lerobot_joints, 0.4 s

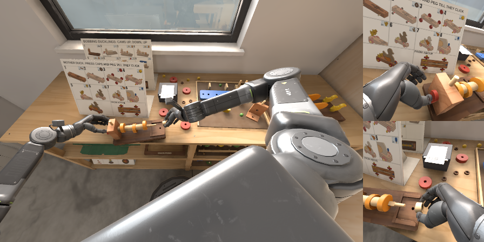R joints 71 56 -103 126 25 -54 135, 404 -123 65, 7 62 -78, 86 -43 -27, 22, tips 15 28 124, 21 66 126, 4 64 124, -12 61 122, -28 63 109. L joints 43 44 -53 78 107 -44 0, 522 152 65, -23 -71 -66, -95 31 0, 41, tips 15 -19 124, 21 -75 125, 4 -75 125, -12 -75 122, -27 -77 110. Torso joints 324. Base. Head -27 55. Camera 65 -32 602, 49 -26 -83, -46 -89 1
{"right_j1.pos": 70.7, "right_j2.pos": 56.0, "right_j3.pos": -102.6, "right_j4.pos": 125.8, "right_j5.pos": 25.1, "right_j6.pos": -54.2, "right_j7.pos": 135.4, "right_grip.pos": 23, "right_thumb_x.pos": 15.2, "right_thumb_y.pos": 28.3, "right_thumb_z.pos": 123.6, "right_index_x.pos": 21.3, "right_index_y.pos": 66.0, "right_index_z.pos": 125.7, "right_middle_x.pos": 3.9, "right_middle_y.pos": 63.9, "right_middle_z.pos": 124.2, "right_ring_x.pos": -12.0, "right_ring_y.pos": 60.7, "right_ring_z.pos": 121.8, "right_little_x.pos": -27.9, "right_little_y.pos": 62.5, "right_little_z.pos": 109.2, "left_j1.pos": 43.3, "left_j2.pos": 44.2, "left_j3.pos": -52.6, "left_j4.pos": 78.1, "left_j5.pos": 107.4, "left_j6.pos": -43.6, "left_j7.pos": -0.4, "left_grip.pos": 42, "left_thumb_x.pos": 15.4, "left_thumb_y.pos": -19.1, "left_thumb_z.pos": 124.3, "left_index_x.pos": 21.1, "left_index_y.pos": -74.7, "left_index_z.pos": 125.2, "left_middle_x.pos": 4.1, "left_middle_y.pos": -74.6, "left_middle_z.pos": 125.1, "left_ring_x.pos": -12.4, "left_ring_y.pos": -75.1, "left_ring_z.pos": 121.7, "left_little_x.pos": -27.5, "left_little_y.pos": -77.0, "left_little_z.pos": 109.5, "t1.pos": 323.6, "forward.pos": 0.0, "left.pos": 0.0, "turn_left.pos": 0.0, "pan.pos": -27.2, "tilt.pos": 55.5}

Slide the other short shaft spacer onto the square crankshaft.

{"right_j1.pos": 64.6, "right_j2.pos": 55.1, "right_j3.pos": -99.7, "right_j4.pos": 122.6, "right_j5.pos": 16.4, "right_j6.pos": -45.9, "right_j7.pos": 141.3, "right_grip.pos": 7, "right_thumb_x.pos": 16.0, "right_thumb_y.pos": 35.7, "right_thumb_z.pos": 122.0, "right_index_x.pos": 20.8, "right_index_y.pos": 57.4, "right_index_z.pos": 123.5, "right_middle_x.pos": 3.9, "right_middle_y.pos": 64.6, "right_middle_z.pos": 124.2, "right_ring_x.pos": -12.1, "right_ring_y.pos": 61.0, "right_ring_z.pos": 121.8, "right_little_x.pos": -27.9, "right_little_y.pos": 62.5, "right_little_z.pos": 109.2, "left_j1.pos": 43.2, "left_j2.pos": 44.2, "left_j3.pos": -52.6, "left_j4.pos": 78.3, "left_j5.pos": 107.3, "left_j6.pos": -43.4, "left_j7.pos": -0.3, "left_grip.pos": 41, "left_thumb_x.pos": 17.0, "left_thumb_y.pos": -19.4, "left_thumb_z.pos": 124.4, "left_index_x.pos": 21.9, "left_index_y.pos": -74.2, "left_index_z.pos": 125.4, "left_middle_x.pos": 4.1, "left_middle_y.pos": -74.6, "left_middle_z.pos": 125.1, "left_ring_x.pos": -12.4, "left_ring_y.pos": -75.6, "left_ring_z.pos": 121.6, "left_little_x.pos": -27.5, "left_little_y.pos": -76.9, "left_little_z.pos": 109.5, "t1.pos": 323.6, "forward.pos": 0.0, "left.pos": -0.1, "turn_left.pos": 0.0, "pan.pos": -27.3, "tilt.pos": 55.4}
